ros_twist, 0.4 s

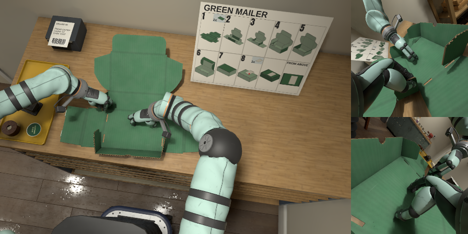R 511 -44 14, 0 1 -100, 0 100 1, 60, tips 13 2 104, 18 74 105, 4 75 105. L 539 101 57, -2 0 -100, -12 99 0, 0, tips 11 -33 104, 17 -41 105, 2 -43 104. Base. Camera 214 -200 950, 34 5 -94, 14 -99 0

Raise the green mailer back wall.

right_twist: {linear: {x: 0.000, y: 0.000, z: 0.000}, angular: {x: 0.00, y: 0.00, z: 0.00}}
right_gripper: {position: 0.058}
right_thumb: {thumb_x: 0.000, thumb_y: 0.000, thumb_z: 0.000}
right_index: {index_x: 0.000, index_y: 0.000, index_z: 0.000}
right_middle: {middle_x: 0.000, middle_y: 0.000, middle_z: 0.000}
left_twist: {linear: {x: -0.044, y: -0.002, z: -0.031}, angular: {x: 0.02, y: -0.18, z: 0.01}}
left_gripper: {position: 0.000}
left_thumb: {thumb_x: 0.000, thumb_y: 0.000, thumb_z: 0.000}
left_index: {index_x: 0.000, index_y: 0.000, index_z: 0.000}
left_middle: {middle_x: 0.000, middle_y: 0.000, middle_z: 0.000}
cmd_vel: {linear: {x: 0.000, y: 0.000}, angular: {z: 0.000}}
